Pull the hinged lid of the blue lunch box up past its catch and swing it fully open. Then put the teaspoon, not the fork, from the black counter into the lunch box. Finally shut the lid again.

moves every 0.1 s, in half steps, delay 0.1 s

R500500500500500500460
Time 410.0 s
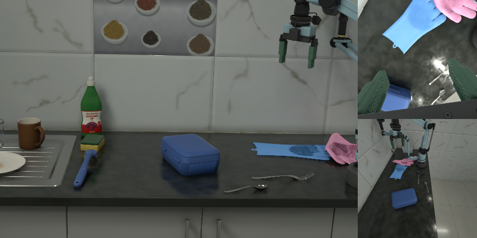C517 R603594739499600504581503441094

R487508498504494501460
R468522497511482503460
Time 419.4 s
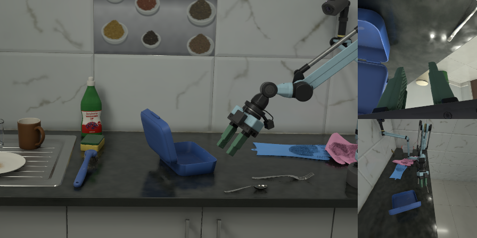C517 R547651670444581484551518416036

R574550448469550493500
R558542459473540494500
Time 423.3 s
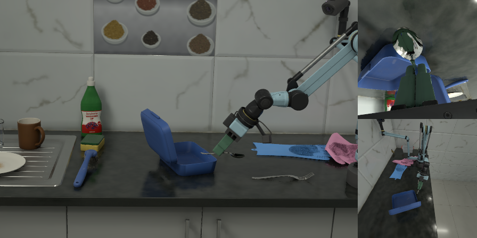C517 R534652686445581521464500407005

R444488582501558502500
R443494580501558502500
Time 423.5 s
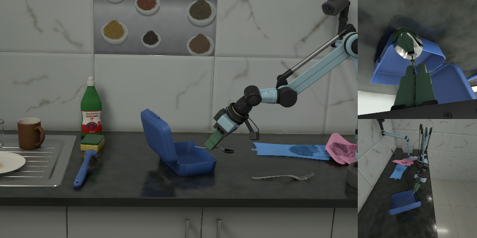C517 R529651694451581531446500416005

R445500578502558499500
R444508576502558499500
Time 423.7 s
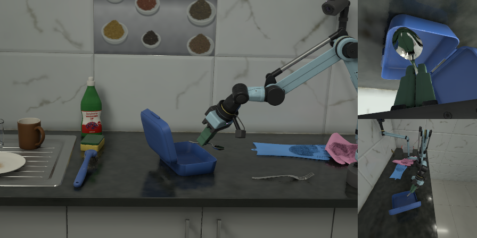C517 R523650702458581540431500428005

R448516575500556500500
R454522567501548502500
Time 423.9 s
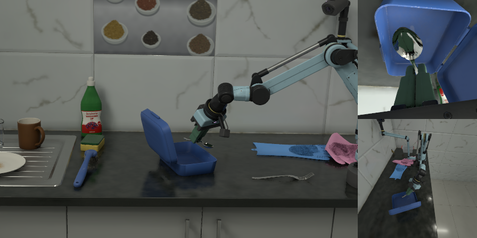C517 R519651707464581546421500439005

R464526553501538502500
R477524532501524502500
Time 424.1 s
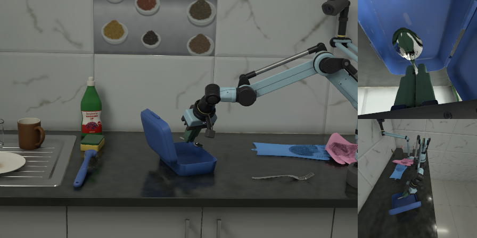C517 R514654714472581552412500452005

R490514514500512500500
hold
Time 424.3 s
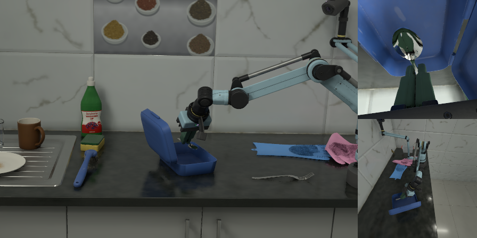C517 R512656716476581554409500459005

hold
R500500500
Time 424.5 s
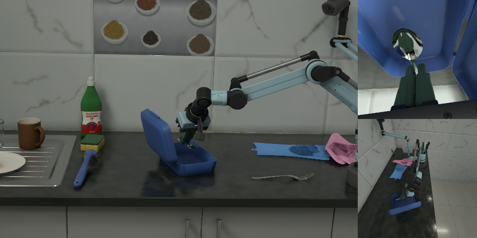C517 R512656717476581554408500460005

R500504500
R501524502
R501546502
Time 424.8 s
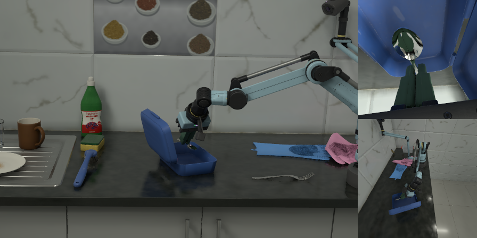C517 R512657717476581554409500460005

R501562502500502500500
R503566501
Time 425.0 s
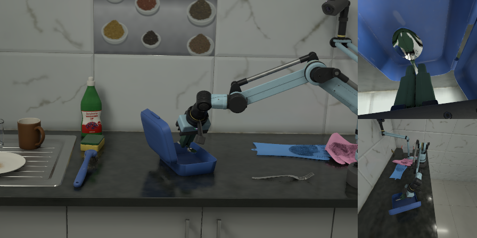C517 R512660717476581554409500459005

R503552501
R500536500
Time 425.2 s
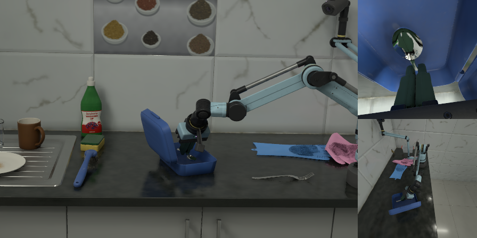C517 R513668717477581554408500460005

R500518500
hold
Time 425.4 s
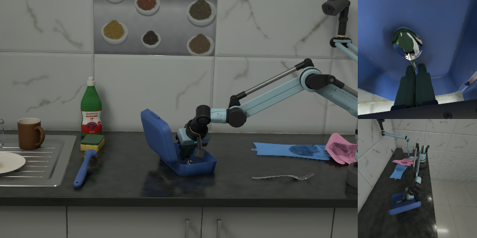C517 R512671717477581554408500460005

hold
hold
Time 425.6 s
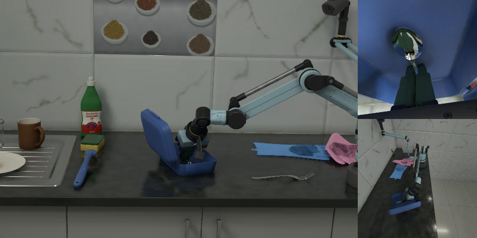C517 R512672717476581554408500460005

R500500500500500500540
R500500500500500500540
R500500500500500500540
R500500500500500500540
